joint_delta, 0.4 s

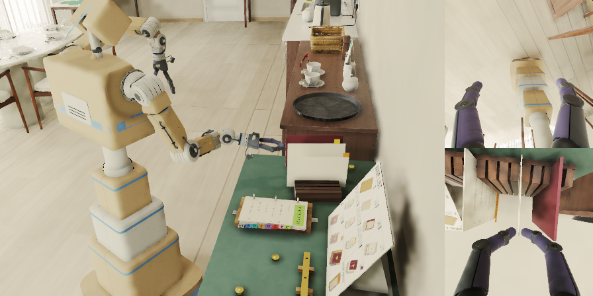R joints 13 13 -19 76 66 -24 -82, 486 -533 146, 57 -79 -20, 80 59 -5, 7, tips 0 -13 146, 0 11 146. L joints 116 8 -103 88 -82 26 -100, 394 111 304, 0 0 -100, 0 -100 0, 126, tips 0 75 146, 0 -74 147. Torso joints 584. Base. Camera -790 -1430 1007, 63 61 -48, 68 -73 -6

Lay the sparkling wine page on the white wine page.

R526515518474466484511501t500500500i500500500 L500500500501500500500500 B500500500
